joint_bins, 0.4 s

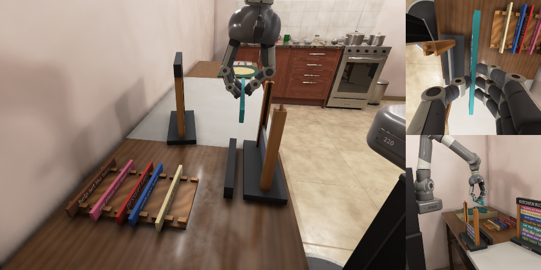R joints -29 6 -75 127 -5 54 -47, 358 -272 305, 6 -5 -100, 95 -31 8, 5, tips 0 -15 176, 30 13 178, 0 13 178, -30 13 178. Torso joints 848. Base. Camera 538 224 463, -13 -85 -51, -99 15 0

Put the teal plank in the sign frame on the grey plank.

143 72 153 129 49 150 174 0 128 128 128 128 128 128 128 128 128 128 128 128 128 128 128 128
